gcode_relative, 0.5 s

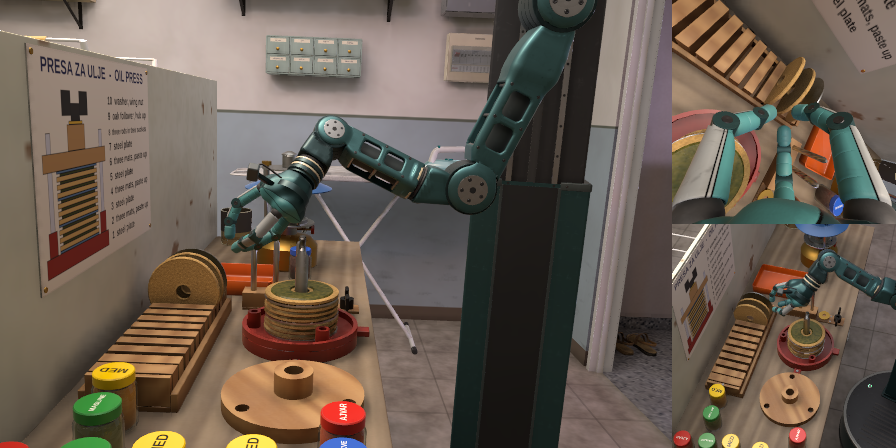R 264 -497 141, 12 -68 -72, -91 -37 20, 22, tips 0 -19 153, 17 10 153, -17 10 152. Base. Camera 1172 -85 374, -95 -25 -20, -26 96 4

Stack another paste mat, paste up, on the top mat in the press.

G91 G1 X4.6 Y-33.8 Z-32.7 A1.8 B-10.2 C-5.9 S22.3
